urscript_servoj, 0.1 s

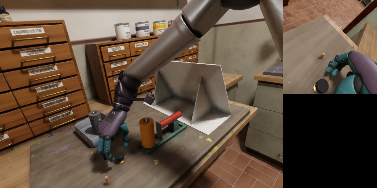R joints 12 40 27 90 24 56 -105, 514 171 930, 0 0 -100, -18 98 0, 50, tips 15 14 124, 24 79 126, 6 79 125, -10 40 67, -22 39 60. Torso joints 658. Base. Camera 164 295 1266, 76 -53 -38, -61 -79 -11
servoj([0.2033, 0.7063, 0.4705, 1.5656, 0.4226, 0.9794, -1.8310])
rq_move(123)
set_thumb([0.015, 0.014, 0.124])
set_index([0.024, 0.079, 0.126])
set_middle([0.006, 0.079, 0.125])
set_ring([-0.010, 0.040, 0.067])
set_little([-0.022, 0.039, 0.060])
set_torso([0.658])
set_base([0.000, 0.000, 0.0000])

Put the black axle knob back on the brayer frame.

servoj([0.2033, 0.7147, 0.4697, 1.5664, 0.4218, 0.9718, -1.8360])
set_index([0.024, 0.078, 0.125])
set_ring([-0.010, 0.040, 0.066])
set_little([-0.021, 0.039, 0.059])
